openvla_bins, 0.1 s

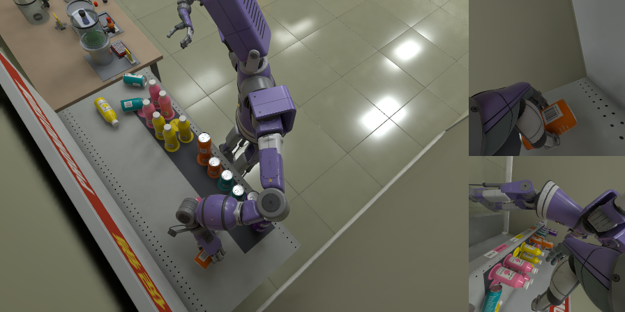R -272 -545 1333, -62 78 -2, 76 61 -22, 77, tips 15 1 124, 21 93 126, 4 93 126, -12 94 121. L -100 369 1064, -8 61 79, -78 -54 33, 52, tips 16 -12 125, 21 -79 125, 4 -78 125, -13 -78 121. Base. Camera 1214, 7 -42 -90

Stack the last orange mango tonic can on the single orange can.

128 128 128 128 128 128 207 128 128 128 128 128 128 128 128 128 128 128 128 128 128 128 128 128 128 98 128 128 128 128 128 128 128 128 128 128 128 128 128 128 128
